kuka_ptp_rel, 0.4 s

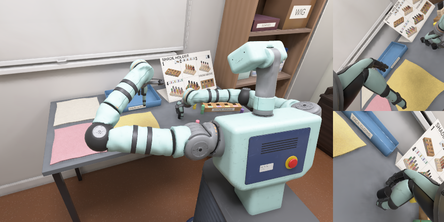R joints 96 13 -70 80 73 -105 116, 562 129 28, 0 0 -100, 100 5 0, 44, tips 13 11 104, 17 67 105, 3 68 105. L joints 7 95 41 125 119 -100 71, 450 364 231, 0 0 -100, -100 0 0, 81, tips 13 10 103, 18 -89 104, 3 -89 105. Torso joints 120. Base. Camera -341 476 707, 79 -23 -56, -25 -97 4

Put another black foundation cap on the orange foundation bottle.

R: GRIP(32.4)
R: SET_thumb({thumb_x -0.1, thumb_y 6.3, thumb_z 0.1})
R: SET_index({index_x 0.0, index_y -6.2, index_z 0.0})
R: SET_middle({middle_x 0.0, middle_y -6.1, middle_z 0.1})
